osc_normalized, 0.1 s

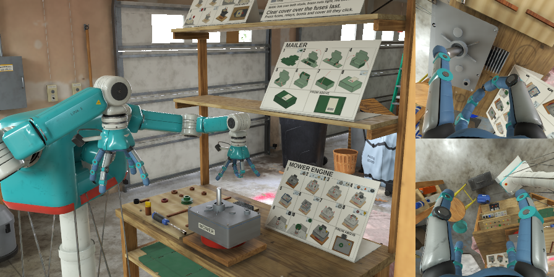R 388 -325 444, 1 1 -100, 0 100 1, 126, tips 0 -73 123, 72 0 123, 0 72 123, -72 0 123. L 515 333 260, -1 0 -100, -57 82 0, 5, tips 0 9 111, 83 0 119, 0 -9 111, -82 0 119. Base. Camera 906 -1187 751, -31 93 -21, 95 32 -2

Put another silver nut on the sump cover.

[0.000, 0.000, 0.000, 0.000, 0.000, 0.000, -1.00, 0.000, 0.000, 0.000, 0.000, 0.000, 0.000, 0.000, 0.000, 0.000, 0.000, 0.000, 0.000, 0.136, -0.090, -0.009, 0.000, -0.003, 0.193, 1.00, 0.000, 0.000, 0.000, 0.000, 0.000, 0.000, 0.000, 0.000, 0.000, 0.000, 0.000, 0.000, 0.000, 0.000, 0.000]
